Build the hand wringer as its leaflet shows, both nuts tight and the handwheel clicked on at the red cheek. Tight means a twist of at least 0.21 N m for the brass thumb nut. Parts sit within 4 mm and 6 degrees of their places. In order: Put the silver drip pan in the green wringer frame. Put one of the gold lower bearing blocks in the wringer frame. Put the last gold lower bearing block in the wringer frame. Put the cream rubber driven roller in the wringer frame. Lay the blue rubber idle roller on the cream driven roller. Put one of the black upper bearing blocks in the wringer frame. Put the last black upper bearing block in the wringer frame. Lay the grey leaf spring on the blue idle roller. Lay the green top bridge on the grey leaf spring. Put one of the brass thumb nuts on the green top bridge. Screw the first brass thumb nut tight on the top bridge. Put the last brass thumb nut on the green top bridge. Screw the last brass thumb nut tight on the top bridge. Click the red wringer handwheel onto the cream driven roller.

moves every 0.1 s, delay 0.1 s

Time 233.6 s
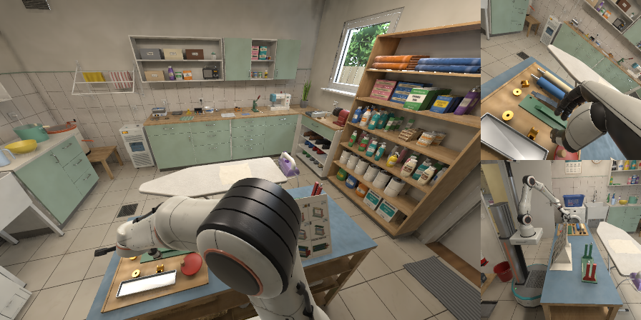C532 R412671344501600496477504597030t522541677i534592678m509592678r486557594l470555585e500545279

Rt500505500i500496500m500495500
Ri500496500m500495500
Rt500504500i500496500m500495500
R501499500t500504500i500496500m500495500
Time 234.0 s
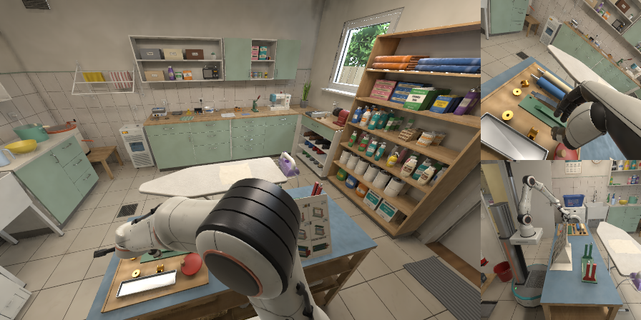C532 R413671344501600497477504597019t522546677i534587678m509586678r486557594l470555585e500545279

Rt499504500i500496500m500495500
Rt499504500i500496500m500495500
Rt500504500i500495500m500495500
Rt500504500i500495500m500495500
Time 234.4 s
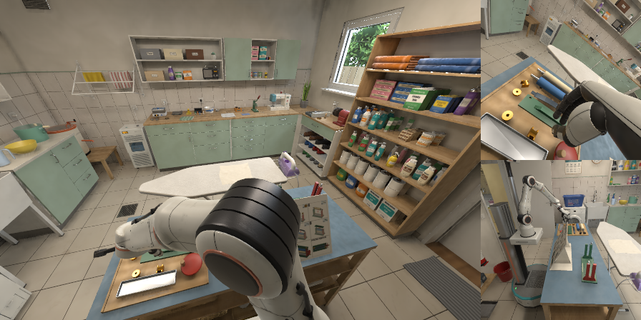C532 R413671344501600497477503597009t521551677i534582678m509580678r486557594l470555585e500545279

Rt500504500i500495500m500495500
R501498499t500498500i500502500m500505500
R501491499t500491500i500510500m500512500
R501482498t500485500i500515500m500517500
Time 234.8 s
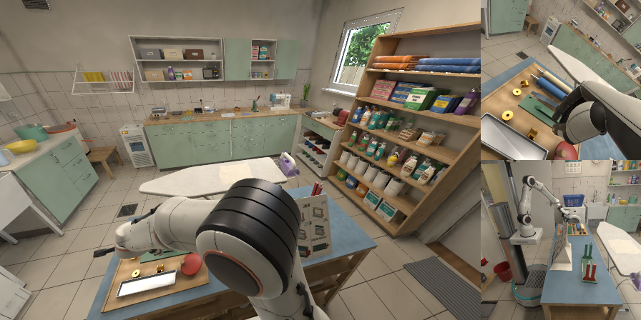C532 R413671344501600497477504597004t521553677i534579678m509579678r486557594l470555585e500545279

R497481489t500483500i500517500m500518500
R493488477t500483500i500517500m500517500
R489503467501501500500t500484500i500516500m500516500
R488518462502501500500
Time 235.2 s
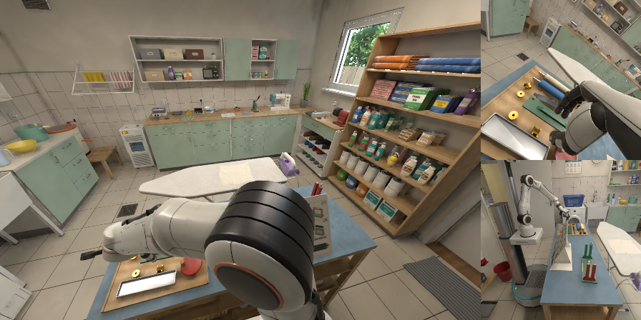C532 R410665338501600497478503597047t521532677i534601678m509601678r486557594l470555585e503544276

R489528465
R491530472500500501500
R495529481500500501500
R498527489
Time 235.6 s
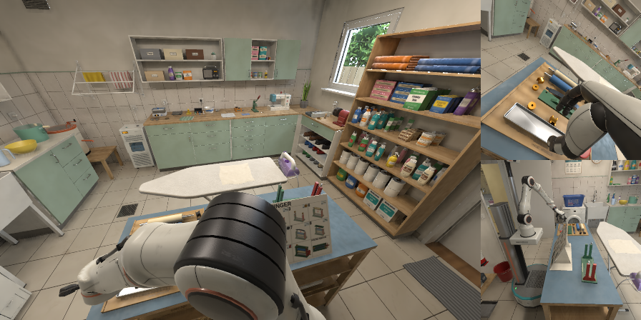C532 R405676324500600500479500598063t521525677i534608678m509609678r486557594l470555585e496546274

R500522495
R501517499
R501509500
hold
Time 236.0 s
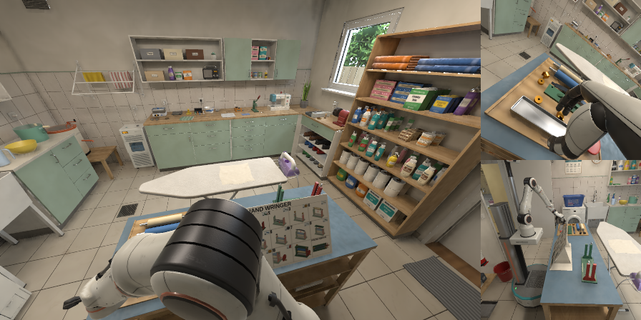C532 R405685322500600500479500598063t521524677i534608678m509609678r486557594l470555585e490549275

hold
R496504502
R492509504
R491515505501500500500
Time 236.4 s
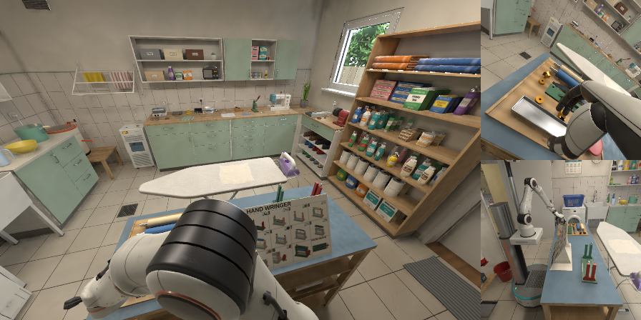C532 R404686323500600500479500598063t521524677i534608678m509609678r486557594l470555585e488550275

R493518504
R495518502
R498516501
R501514500
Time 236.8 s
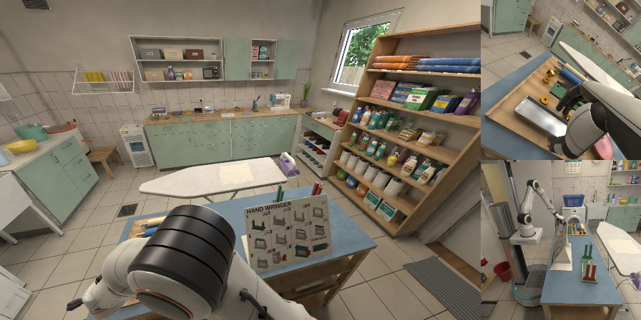C532 R400695324500600500479500598063t521524677i534608678m509609678r486557594l470555585e481554277

R501510500
R501505500
R501501500500500500500
hold
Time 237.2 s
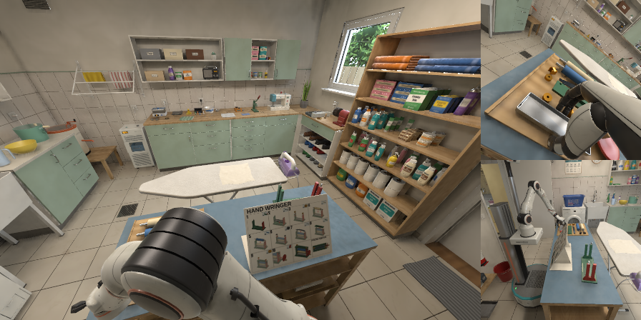C532 R400699324500600500479500598063t521524677i534608678m509609678r486557594l470555585e478556278

hold
Rt500505500i500497500m500497500
Rt500507500i500495500m500495500
Rm500495500
Rt500504500i500495500m500495500
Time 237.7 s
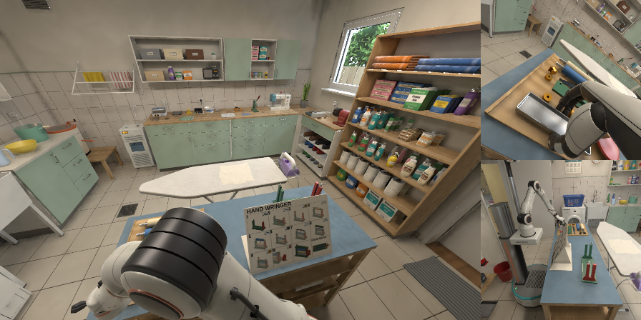C532 R400699324500600500479500598056t521528677i534606678m509606678r486557594l470555585e478556278

Rt500502500i500499500m500499500
Rt501508499i499497500m500497499r500500497l500501498
Rt501514497i499495499m500495498r500500496l501500496
Rt501515497i499493499m500493498r500500496l501501496
Rt501515497i499491499m500492498r500500496l501501496
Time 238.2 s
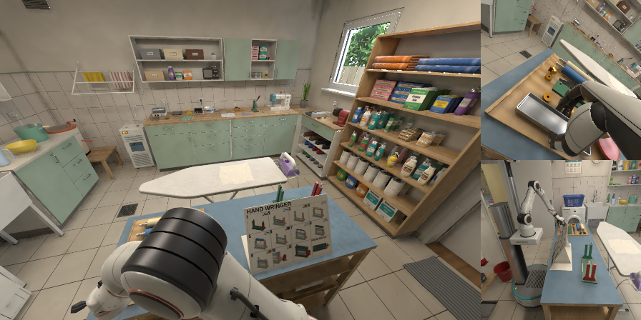C532 R400699324500600500479500598052t521531677i534604678m509604678r486557591l470556583e478556278

Rr500500496l501501496
Rr500501496
Rr500501496l500501497
Rr500501496l500501497
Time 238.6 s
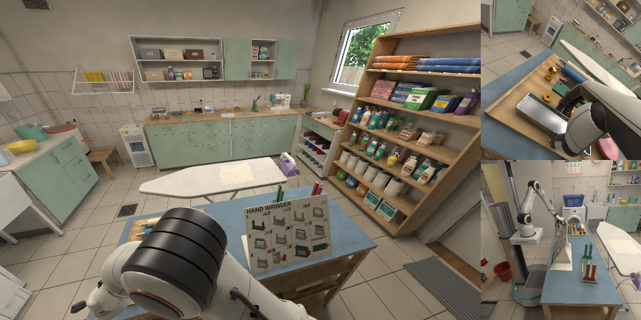C532 R400699324500600500479500598051t522531676i534603678m509604678r486557586l471557578e478556278

R501497500
R502489502r499501497l500501497
R503479505
R505471513r499502498
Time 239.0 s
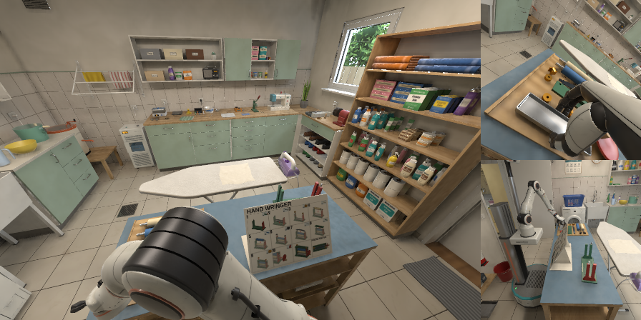C532 R400697325500600500478500598051t522531676i534603679m509604678r486558582l470558574e479555277

R510466522499501500500
R516464531r500502498l500501499
R522463538498501500500
R528465542
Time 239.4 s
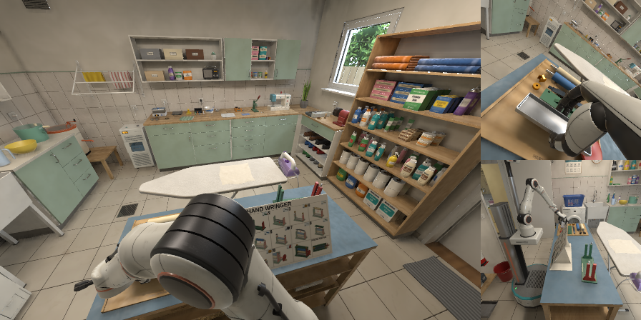C532 R404684333500600499479501598051t522531677i533603679m509603678r486560580l469559573e489550279

R531467543499501499500
R534470542499501499500
R536472543
R539474542499501500500
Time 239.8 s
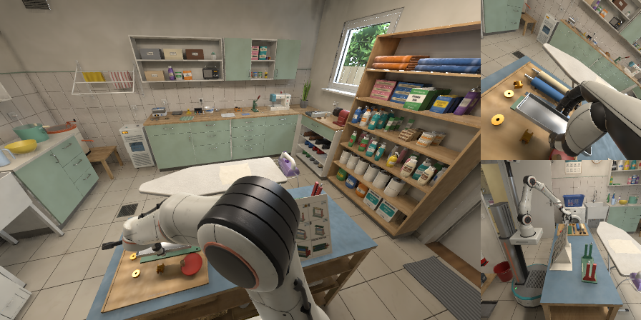C532 R417670352501600496480504598051t522531676i533603679m509603678r486560579l469560572e502545281

R541476541
R543477540499501499500
R545479539
R545481538
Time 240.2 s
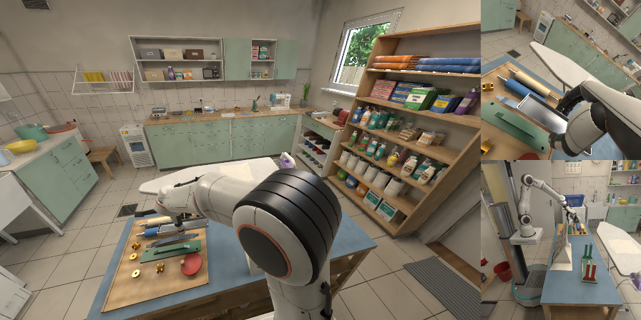C532 R434660370501600494481506598051t522531676i533603679m509603678r486560579l469560572e511543281

R547482538500501499500
R549483537499501499500
R549484536
R550485534500501499500
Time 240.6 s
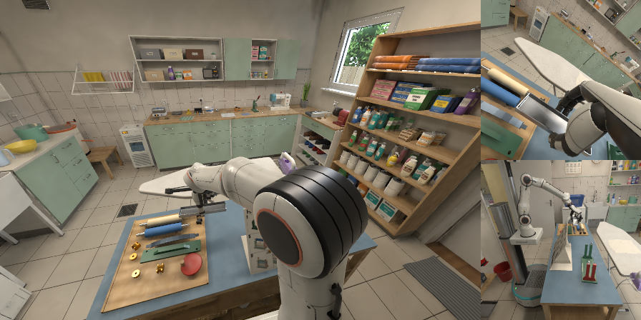C532 R454652386501600492482508598051t522531676i533603679m509604678r486560579l469560572e517542283

R552486533500501499500
R552488532
R553489532499501499500
R555491530
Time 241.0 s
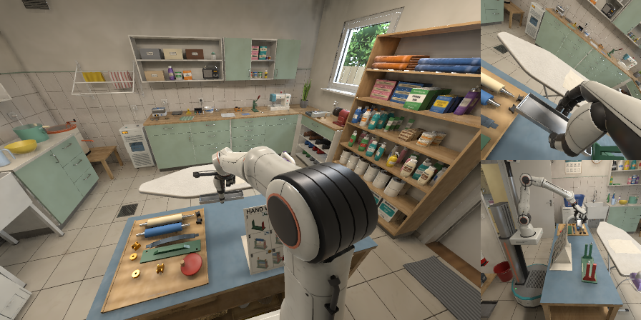C532 R475647401501600491483510598051t522531676i533603679m509604678r486560579l469560572e521542286

R556492529
R556492527500501499500
R556493526499501499500
R557494525
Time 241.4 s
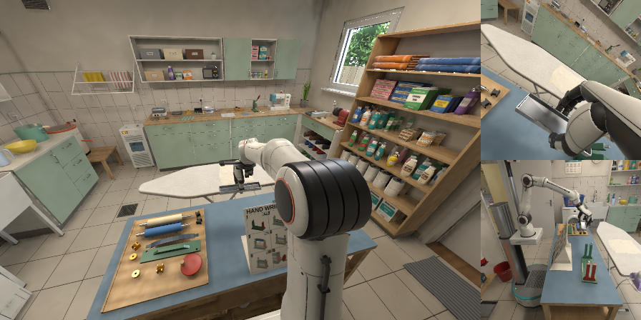C532 R499644414501599489484512598051t522531676i533603679m509604678r486560579l469560572e524544293

R557496524499501499500
R557497522t500515497i500492498
R558498520499501499500
R560499519
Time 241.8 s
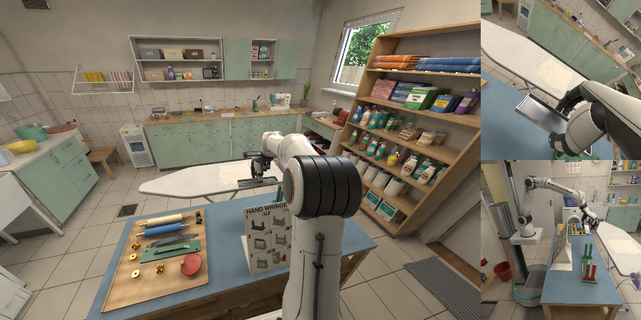C532 R523642425502599486484514598051t521531676i534603678m509604678r486560579l469560572e530547302

R560500517499501499500
R560502515
R559504513499501499500
R559507510
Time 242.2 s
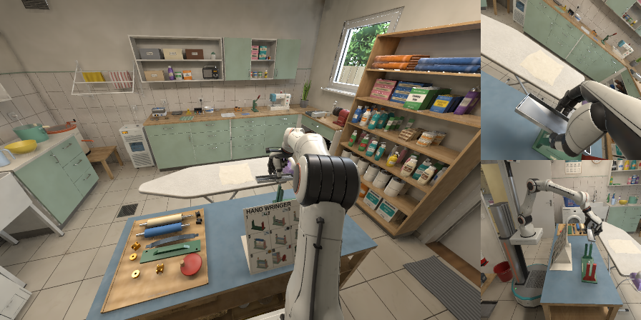C532 R549643433502599484485516598051t521531676i534603678m509604678r486560579l469560572e538553312

R557508507499501499500
R552510504499501499500
R545512501499501499500
R535514498
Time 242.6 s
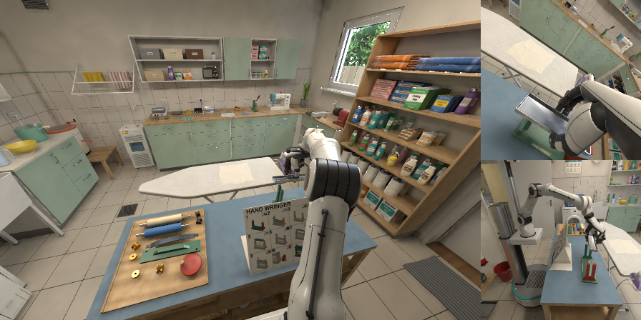C532 R573647436502598481486519597051t521531676i534603678m509604678r486560579l469560572e548562320

R527514497
R516515497500500499500
R508513497
R502507498
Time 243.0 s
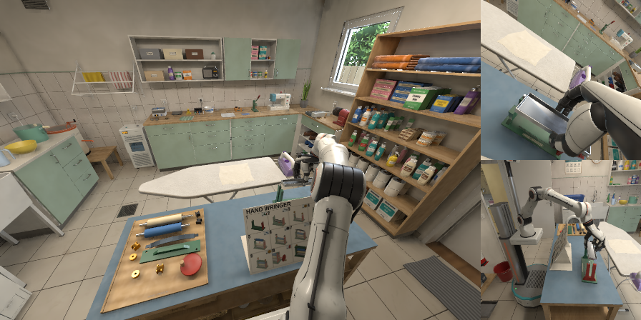C532 R586654436502598480487520597051t521531676i534603678m509604678r486560579l469560572e554566323

hold
hold
hold
Rt502515497m499492498
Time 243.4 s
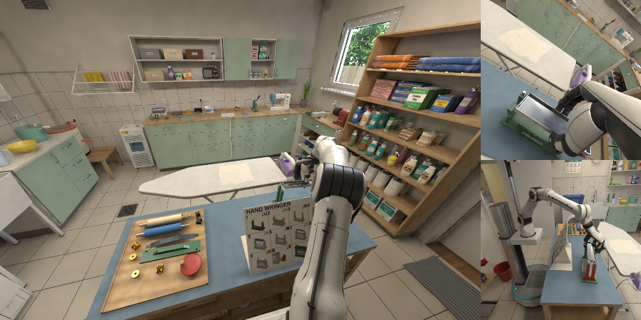C532 R586656436503598480487520597051t521531676i534603678m509604678r486560579l469560572e554567323

R498499498
R497499498
R497498498
hold
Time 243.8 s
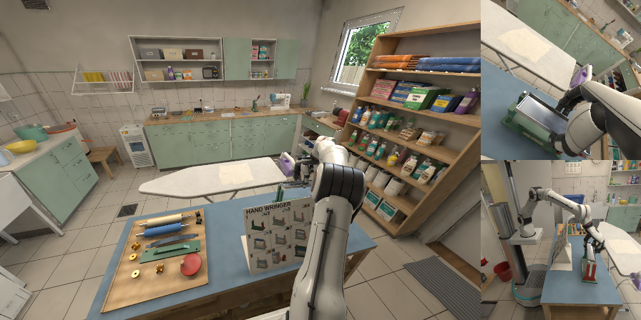C532 R586656435503598480487520597051t521531676i534603678m509603678r486560579l469560572e554566323

hold
hold
R500501498502501500500
R501503498503501500500
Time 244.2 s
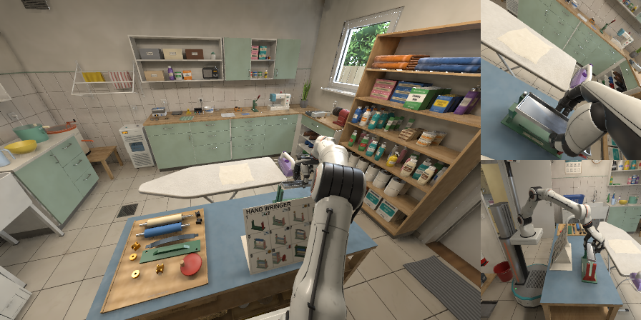C532 R586656435503598481487520597051t521531676i534603678m509603678r486560579l469560572e554566323

R501505498
R500508499501500500500
R499510499
R499511498
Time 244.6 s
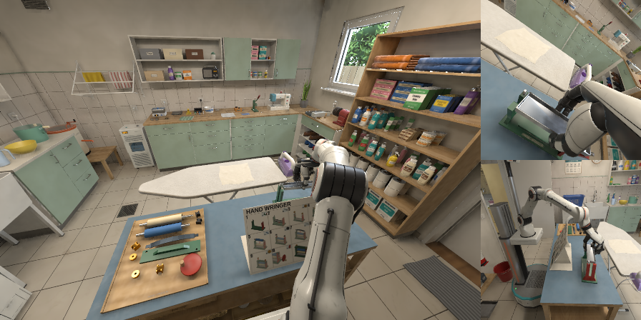C532 R586660435502599483488517598051t521531676i534603678m509603678r486560579l469560572e554565322

R499514498501500500500
R499519499
R500525499501500500500
R500530499
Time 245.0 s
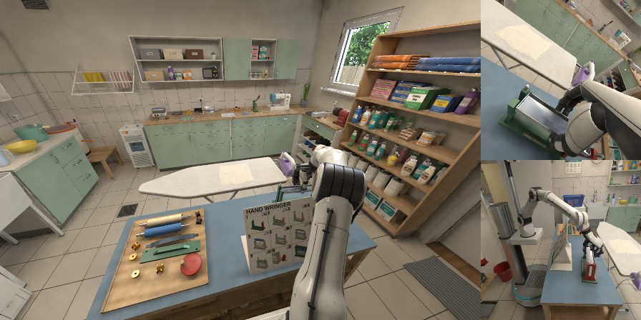C532 R586667435502599484488517598051t521531676i534603678m509603678r486560579l469560572e554567323

R500533498501500500500
R499533498
R499531498502500500500
R500529498
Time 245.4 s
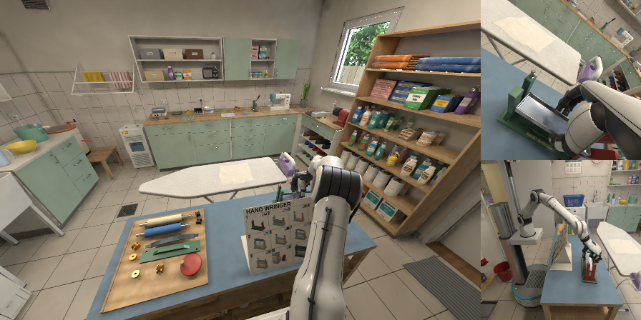C532 R586682435502599484488516598051t521531676i534603678m509603678r486560579l469560572e556571327

R500524498
R500518499
R499512499
R499508499
